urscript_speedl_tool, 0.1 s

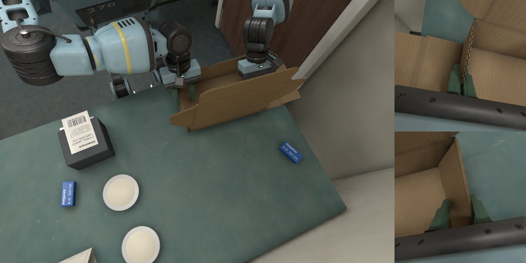R -7 683 348, 14 93 -35, -95 2 -31, 40. L 236 714 393, 17 84 -52, -95 0 -30, 3. Base. Camera 738, 4 94 33, 100 -5 0

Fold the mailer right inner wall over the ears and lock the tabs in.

speedl(in_tool([-0.010, 0.017, 0.015, -0.06, 0.55, -0.04]), a=5) # right
rq_move(186) # right
speedl(in_tool([0.000, 0.000, 0.000, 0.00, 0.00, 0.00]), a=5) # left
rq_move(246) # left
set_base([0.000, 0.000, 0.00])
